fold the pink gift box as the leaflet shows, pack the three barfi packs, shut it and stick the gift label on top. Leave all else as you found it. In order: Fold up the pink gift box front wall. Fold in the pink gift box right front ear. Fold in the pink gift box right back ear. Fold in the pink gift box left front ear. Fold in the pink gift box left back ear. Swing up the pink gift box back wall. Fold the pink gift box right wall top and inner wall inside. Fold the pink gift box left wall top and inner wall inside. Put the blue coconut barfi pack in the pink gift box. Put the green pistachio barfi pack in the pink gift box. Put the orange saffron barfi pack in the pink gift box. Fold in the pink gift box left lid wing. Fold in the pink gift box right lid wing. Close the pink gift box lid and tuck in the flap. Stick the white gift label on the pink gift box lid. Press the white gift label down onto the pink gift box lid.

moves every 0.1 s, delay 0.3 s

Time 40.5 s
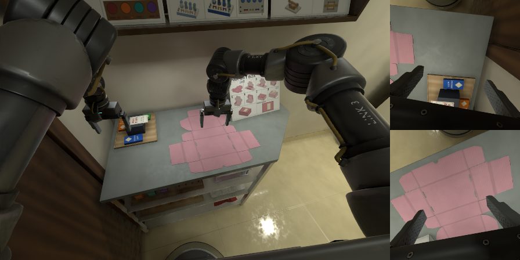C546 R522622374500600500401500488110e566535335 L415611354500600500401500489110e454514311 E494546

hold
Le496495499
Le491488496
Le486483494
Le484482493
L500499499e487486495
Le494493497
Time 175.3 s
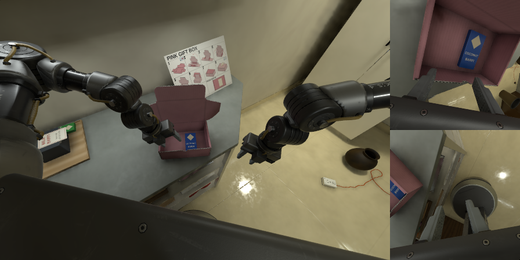C554 R547629308481598508591521463040e616536302 L473635330535593514590463521067e392551332 E511554

L457501505490475499500
L456502506489476500500
L457503507488476500500
L458503508488476499500
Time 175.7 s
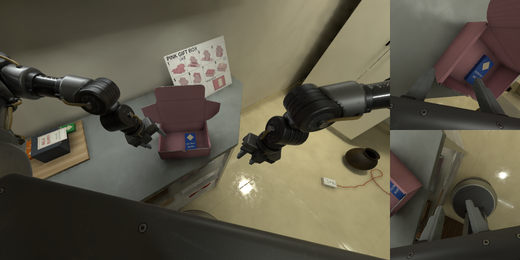C554 R547630308480598508591521463040e616537302 L457635332531593520575463555070e377550322 E511554

L457503510488476499500
Re500501500 L455503513490477501500e482496477
L453503516492478502500e487496481
L449504521494480504500e489498484
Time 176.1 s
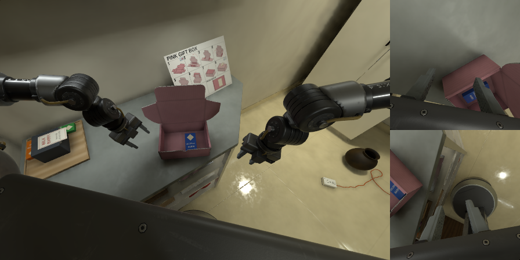C554 R547630308480598508591521463040e616537302 L439636334526595514551474582070e365549310 E511554

L444504525495480506500e492499488
L441504529496481507500e495499493
L441504530497481507500e498498497
L442505530497481507500
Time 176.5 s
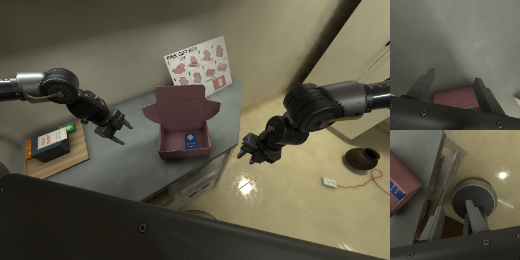C554 R547629308481598508591521463040e616537302 L420637341521597509523486596070e358548302 E511554

L441504531497480507500
L441504531496480508500
L442504531497481508500
L442505531497481508500
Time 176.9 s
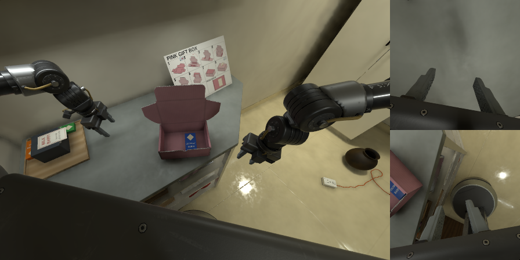C554 R547629308481598508591521463040e616537302 L396639352510599508498492600070e357548300 E511554

L442505531497481507500e523501529
L443505529496480507500
L443506524496481507500
L445509511498487506500
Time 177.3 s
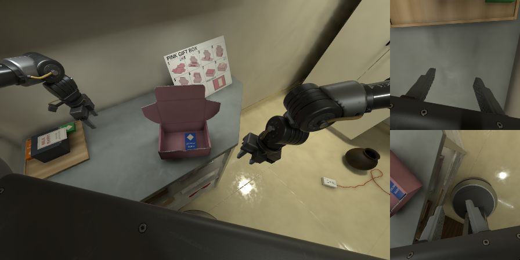C554 R547629308481598508591521463040e616537302 L372641364499600504471496596070e362549306 E511554

L446511498500493504500e518520516
L450512487500498503500e506517504
L458511483
L474507488
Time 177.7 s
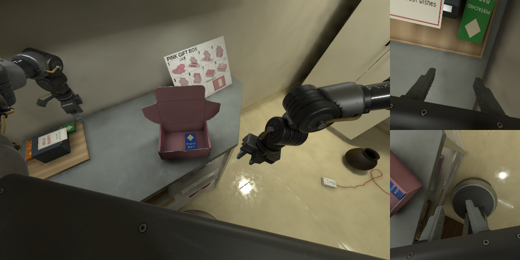C554 R547630308480598508591521463040e616537302 L349644373492600498448498586070e374554320 E511554

L489503495
hold
hold
hold
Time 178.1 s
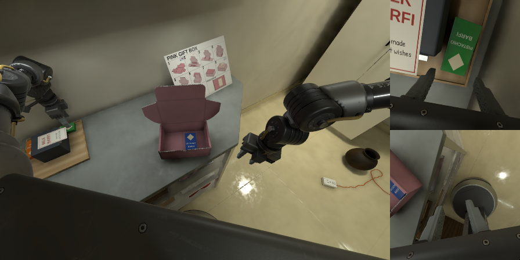C554 R547629308481598508591521463040e617536303 L333647367490599497447497585070e376559321 E511554

L499510499499503499496
L498519498498506499500
L498522498498506499500
L498517499
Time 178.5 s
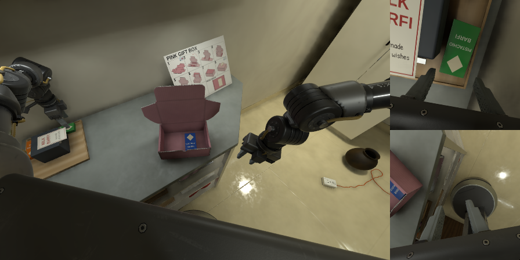C554 R547629308480598508591521463040e616537302 L332647367489599497447496585070e376559320 E511554

L499512499500501500500
L499509499
L499506499
L499504500
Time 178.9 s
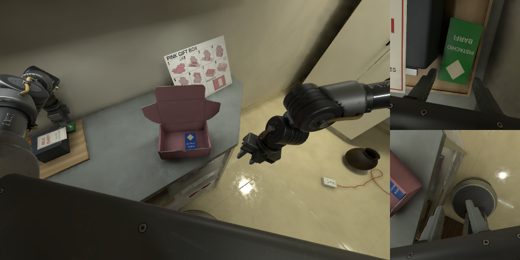C554 R547629308481598508591521463040e616537302 L331655366490599496453499588066e380568322 E511554

hold
hold
hold
L501500499500500500460
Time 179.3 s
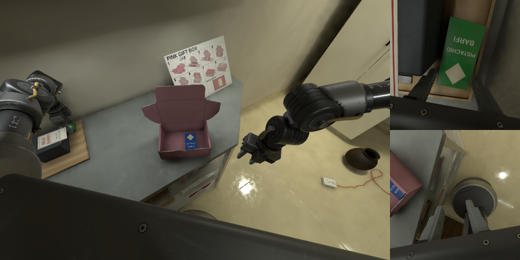C554 R547629308481598508591521463040e616537302 L331658366490599496453499588066e381571322 E511554

L501500498500500500460
L500500499500500500460
L500500500500500500460
L500500500500500500490
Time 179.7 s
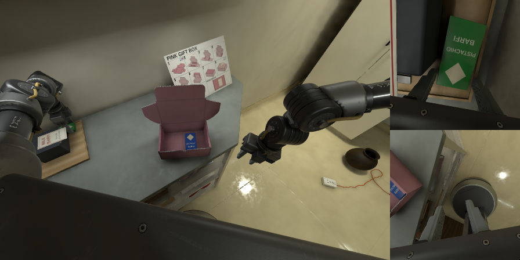C554 R547629308480598508591521463040e616537302 L331658366490599496453499588064e381571322 E511554

L500500500500500500490
L500500500500500500490
hold
hold
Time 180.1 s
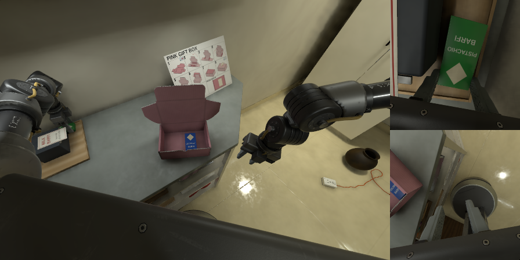C554 R547629308480598508591521463040e616537302 L331658366490599496453499588055e381571322 E511554

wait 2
L504491501
L510482505
L525480514
L539484522
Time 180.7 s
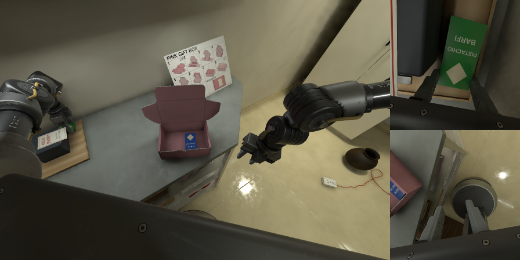C554 R547629308481598508591521463040e616537302 L331658366490599496453499588055e381571322 E511554

L549488527
L551489527500501500500
L554489518500504499500
L554488506501508498500
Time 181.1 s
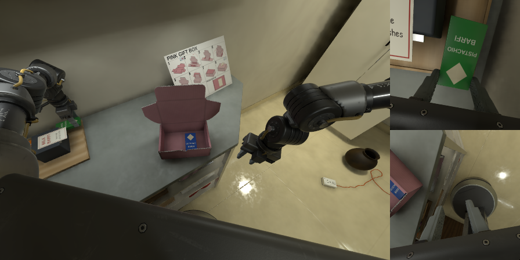C554 R547629308481598508591521463040e616537303 L342651373490599496453499588055e381563324 E511554

L550488490503513496500
L546489477504518494500
L546490468504521493500
L550490462504523493500
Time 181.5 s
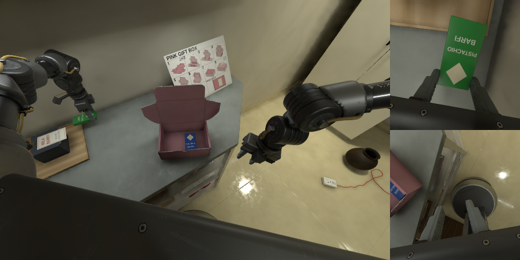C554 R547630308480598508591521463040e616537302 L364647378491600498460498592055e381556325 E511554

L553490459504524493500
L555490458504525492500
L555490458504526492500
L554490457504526492500
